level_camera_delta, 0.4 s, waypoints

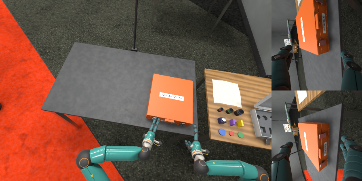R 420 954 169, 16 58 80, -11 82 -57, 126, tips 0 -75 145, 12 74 147, -12 74 147. L 165 954 218, 36 58 74, -24 82 -52, 126, tips 0 75 145, 12 -74 147, -12 -74 147. Base. Camera 1124, 4 89 46, 100 -5 0

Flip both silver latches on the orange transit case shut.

done
